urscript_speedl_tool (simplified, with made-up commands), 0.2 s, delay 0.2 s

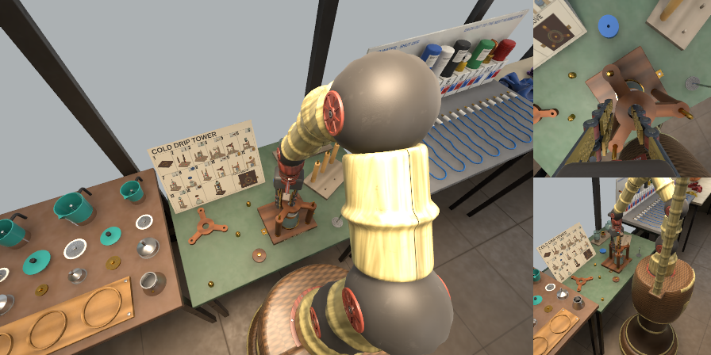R 70 790 445, 0 100 0, 99 0 -11, 33. Base. Head -23 55. Camera 961, 0 82 57, 100 0 0

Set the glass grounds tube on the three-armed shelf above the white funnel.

speedl(in_tool([0.021, -0.002, -0.099, -0.01, -0.01, 0.00]), a=5)
rq_move(116)
set_base([0.000, 0.000, 0.00])
set_head([0.00, 0.00])
